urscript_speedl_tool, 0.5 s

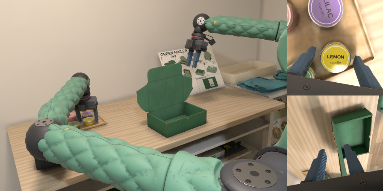R 221 311 1338, -27 94 -20, 53 -3 -85, 35. L -300 534 1231, 2 98 20, 99 0 -12, 74. Base. Camera 566, -2 33 95, 100 5 0

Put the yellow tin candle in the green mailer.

speedl(in_tool([0.000, 0.001, -0.001, 0.00, 0.00, 0.00]), a=5) # right
rq_move(173) # right
speedl(in_tool([-0.001, 0.000, 0.003, 0.00, 0.00, 0.02]), a=5) # left
rq_move(142) # left
set_base([0.000, 0.000, 0.000])
